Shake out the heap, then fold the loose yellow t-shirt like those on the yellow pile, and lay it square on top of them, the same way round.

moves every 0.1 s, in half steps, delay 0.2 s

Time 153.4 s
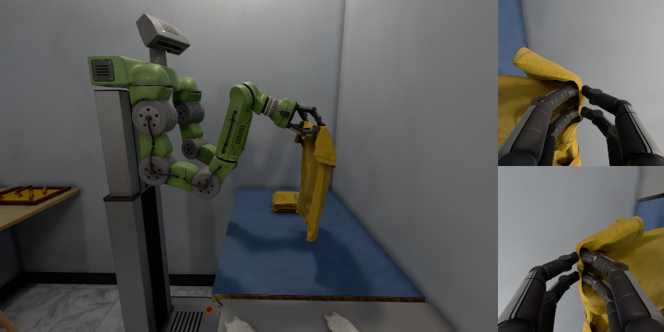C514 R555519452593537497463593501000t517492646i518506646m482507647r482491648e464565455 L557519515593537497537407499000t518506646i518492646m482494647r482506644e470565532

hold
hold
hold
hold
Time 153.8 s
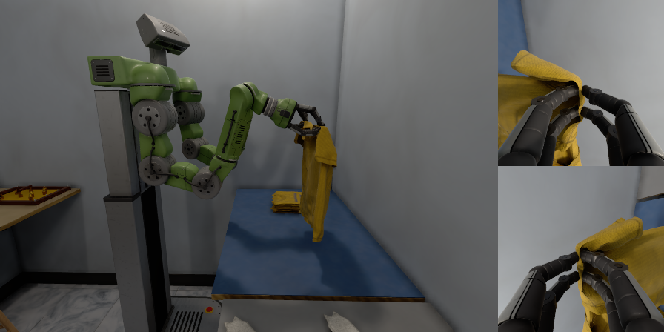C514 R555519452593537497463593501000t517492646i518506646m482507647r482491648e464565455 L557519515593537497537407499000t518506646i518492646m482494647r482506644e471565532

hold
hold
hold
hold
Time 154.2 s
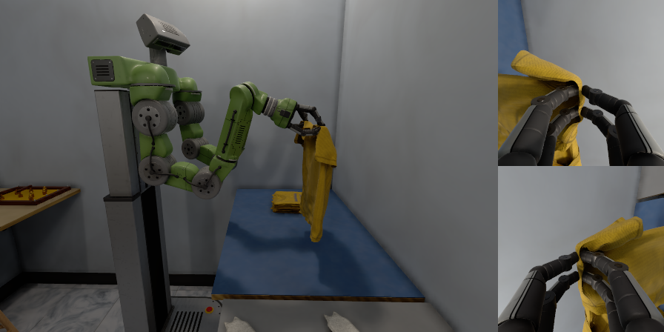C514 R555519452593537497463593501000t517492646i518506646m482507647r482491648e464565455 L557519515593537497537407499000t518506646i518492646m482494647r482506644e471565532

hold
hold
hold
hold
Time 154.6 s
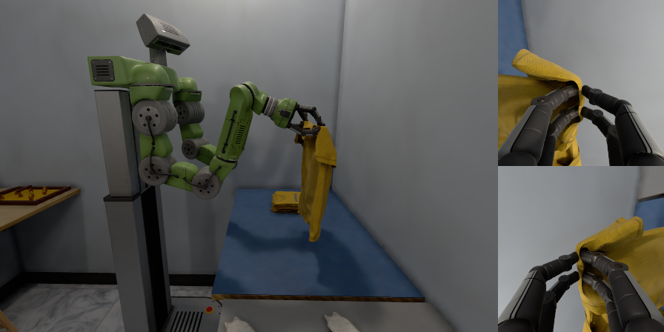C514 R555519452593537497463593501000t517492646i518506646m482507647r482491648e464565455 L557519515593537497537407499000t518506646i518492646m482494647r482506644e471565532

hold
hold
hold
hold
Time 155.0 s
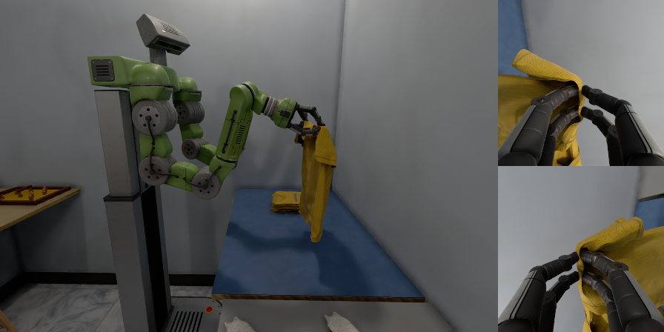C514 R555519452593537497463593501000t517492646i518506646m482507647r482491648e464565455 L557519515593537497537407499000t518506646i518492646m482494647r482506644e471565532

R500480494500498498500 L498480508500498498500
R502456486500498496500 L500458514500498494500
R501432484500500492500 L499432516500500492500
R496436486500500492500 L497436516500500494500
R486530492500500504500 L488532514500500504500
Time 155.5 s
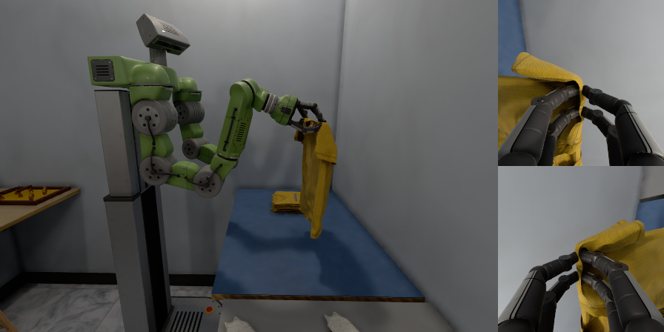C514 R556513450593536498464593501000t517492646i518506646m482507647r482491648e468560453 L557513516594535498535406499000t518506646i518492646m482494647r482506644e474561531

R480628497500500514500i500446440 L482628509500500514500
R482614499500500512500 L484614505500500512500
R492530500500500502500 L492530504
R508418500500500492500 L506420500500500492500
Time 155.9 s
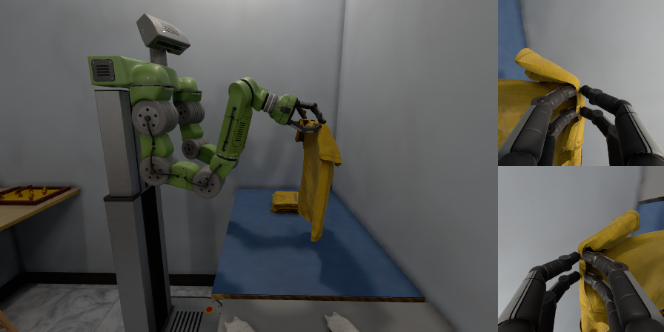C514 R553525448592540498460592501000t517492646i518506646m482507647r482491648e460569453 L555524518592540497540408499000t518506646i518492646m482494647r482506644e467570535

R516350501501500484500 L516350501501500484500
R510380500500500486500 L512380500500498486500
R500468500500500496500 L500468502
R488576502500500508500 L486578502500500508500
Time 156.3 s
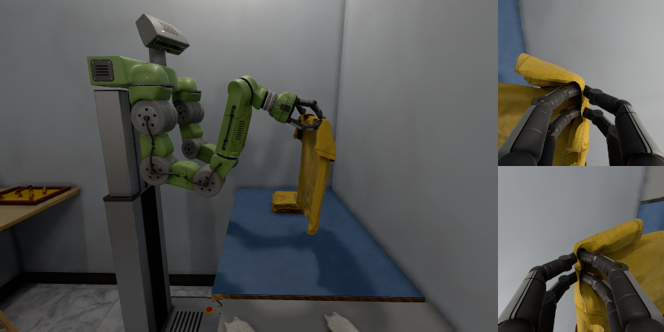C514 R555506448594533498467594501000t517492646i518506646m482507647r482491648e471557452 L557506518594533497533406499000t518506646i518492646m482494647r482506644e476557531

R478646503500500514500 L478648503499500516500
R480616503500500512500 L482616503500500512500
R488538502500500504500 L490538502
R490458500500500496500 L490458502500500496500
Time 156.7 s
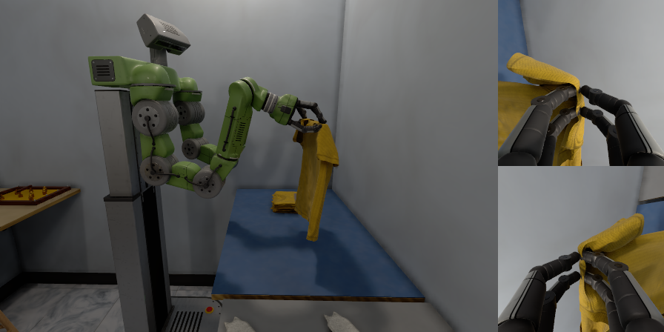C514 R553524448592540498460592501000t517492646i518506646m482507647r482491648e460569453 L555524518592540498540408499000t518506646i518492646m482494647r482506644e467570535

R482418501500500490500 L482418501500500490500
R470436505 L470436507
R462480511 L462482511
R459504515 L459506515
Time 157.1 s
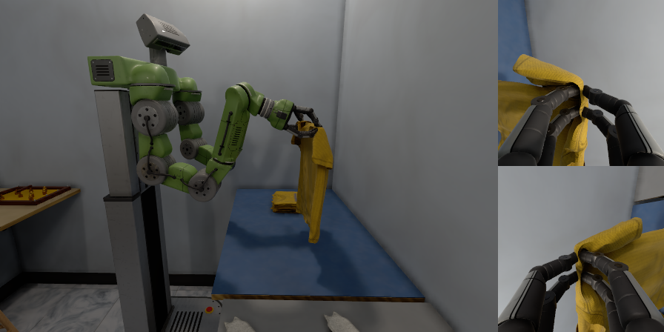C514 R550515448593536498464593501000t517492646i518506646m482507647r482491648e463564453 L552515519593536497536407499000t518506646i518492646m482494647r482506644e469564533

R461508515 L461508515
R469510515 L467512515
R476512513 L476512513
R482512511 L482510513
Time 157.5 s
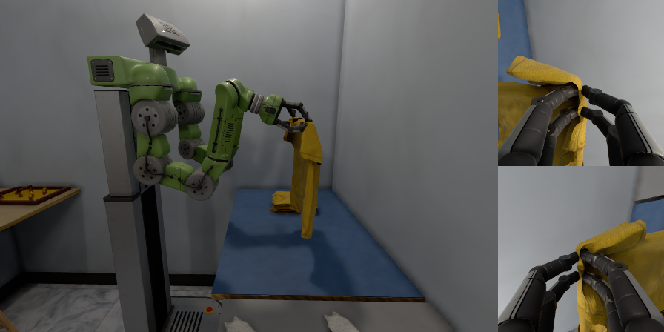C514 R543516451593536498464593501000t517492646i518506646m482507647r482491648e458567454 L544516521593536497535407499000t518506646i518492646m482494647r482506644e464567535

R486510512 L486510514
R490504510
R494502504
hold
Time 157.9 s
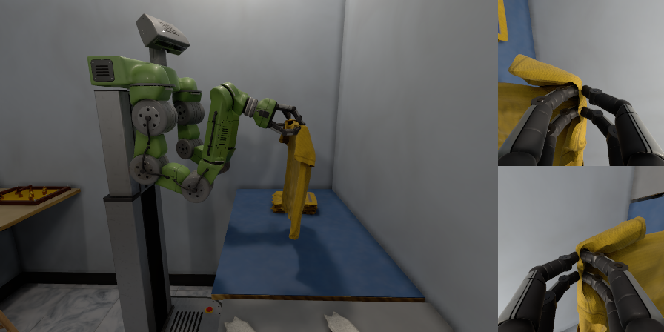C514 R539519454593536498464593501000t517492646i518506646m482507647r482491648e455569456 L541519524593536497536407499000t518506646i518492646m482494647r482506644e461569537

hold
hold
hold
hold
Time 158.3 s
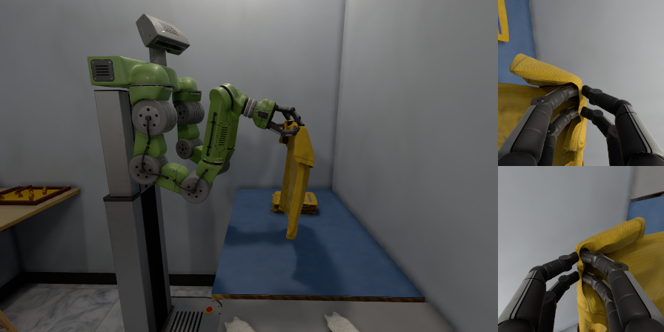C514 R539519454593536498464593501000t517492646i518506646m482507647r482491648e455569456 L541519524593536497536407499000t518506646i518492646m482494647r482506644e461569537

hold
hold
hold
R498498500
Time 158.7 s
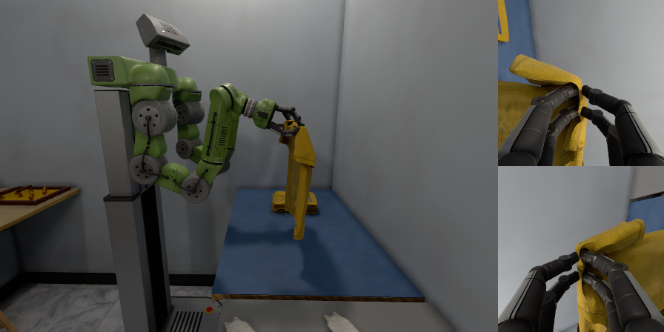C514 R539519454593536498464593501000t517492646i518506646m482507647r482491648e455569456 L541519524593536497536407499000t518506646i518492646m482494647r482506644e461569537

hold
hold
hold
hold
